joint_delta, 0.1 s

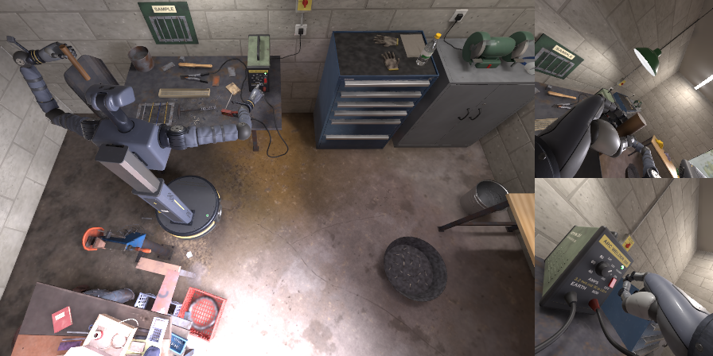R joints 64 71 -95 84 -33 -47 130, 645 -557 914, 68 -33 -65, 59 -29 76, 0, tips 33 79 94, 29 110 121, 5 40 64, -10 37 60, -23 37 56. L joints 48 69 18 101 141 -79 71, 330 314 1420, -29 -96 0, -96 29 0, 21, tips 15 -28 124, 20 -65 125, 4 -65 125, -13 -65 122, -28 -60 109. Torso joints 680. Base. Camera -596 -772 2280, 41 6 -91, 12 -99 -1

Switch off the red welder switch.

R488460505428479523531500t500499500i500500500m500500500r500500499l500500500 L502501497500501501500485t505464485i500521492m501509496r500505499l500500500 B500500500
